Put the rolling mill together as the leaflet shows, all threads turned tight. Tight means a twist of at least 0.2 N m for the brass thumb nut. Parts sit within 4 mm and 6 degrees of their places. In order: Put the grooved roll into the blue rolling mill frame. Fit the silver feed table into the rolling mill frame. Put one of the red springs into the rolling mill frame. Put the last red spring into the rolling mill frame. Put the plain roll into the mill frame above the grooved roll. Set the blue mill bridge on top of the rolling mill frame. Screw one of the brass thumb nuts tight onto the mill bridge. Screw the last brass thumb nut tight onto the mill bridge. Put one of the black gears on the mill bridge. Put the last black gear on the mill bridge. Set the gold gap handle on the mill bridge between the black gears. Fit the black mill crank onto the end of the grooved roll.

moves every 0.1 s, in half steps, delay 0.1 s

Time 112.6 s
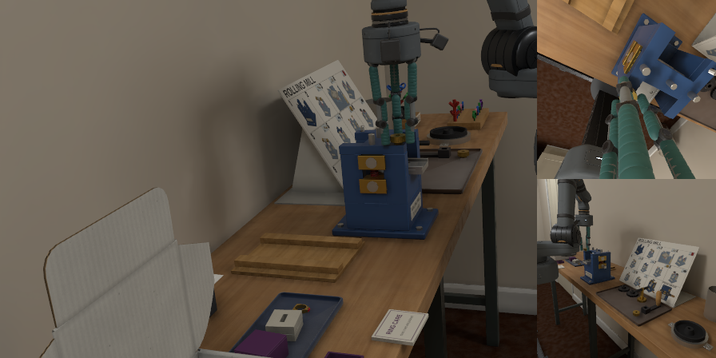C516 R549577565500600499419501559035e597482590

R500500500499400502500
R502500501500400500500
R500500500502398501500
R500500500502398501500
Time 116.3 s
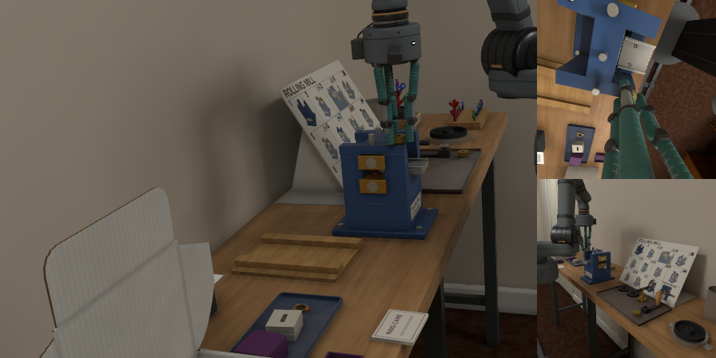C516 R549578566500600500583500555026e597482590

R498500499500532500500
R498500499500532500500
R498500499500530500500
R498500499500530500500
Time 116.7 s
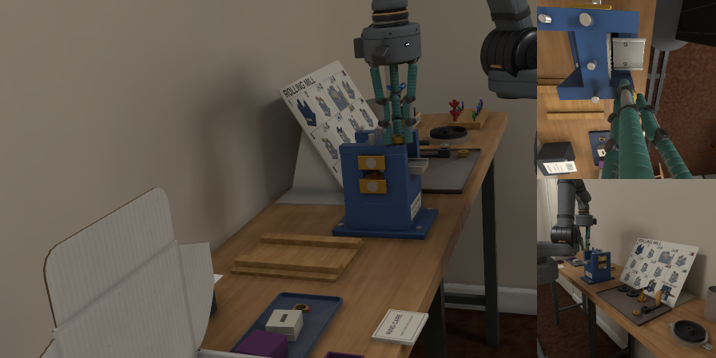C516 R549578566500600500595500532026e597482590

R498500499500532500500
R498500499500528500500
R500500500500488500500
hold
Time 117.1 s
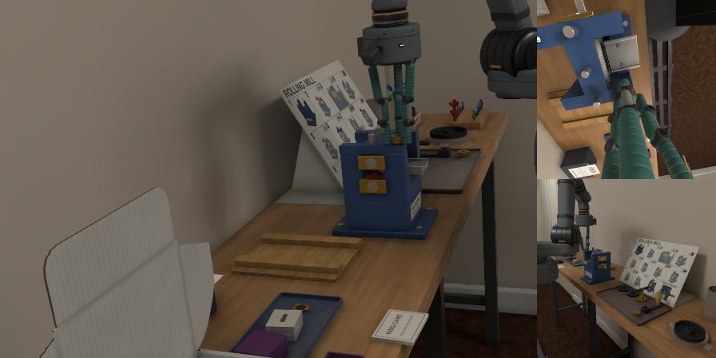C516 R549578566500600500599500516026e597482590

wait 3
R500500500500502500500
R500500500500504500500
R500500500500508500500
R500500500500508500500
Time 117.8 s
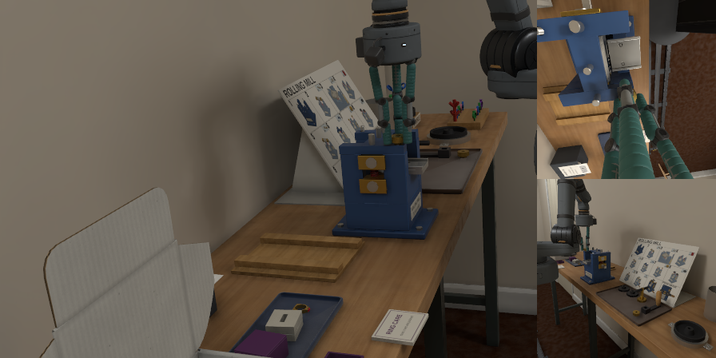C516 R549578566500600500597500523026e597482590

hold
hold
R500500500500504500511
hold
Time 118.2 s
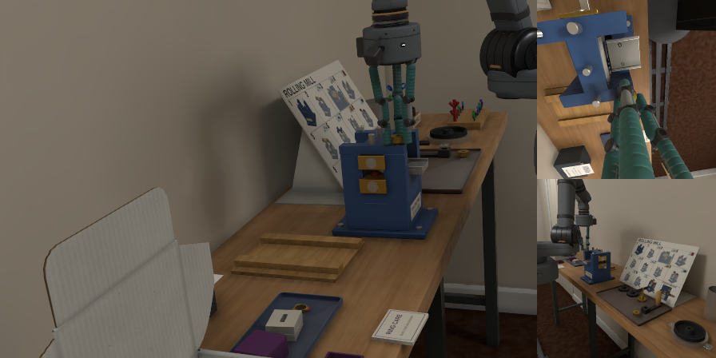C516 R549578566500600500598500520026e598482590

hold
hold
hold
hold
R500490500
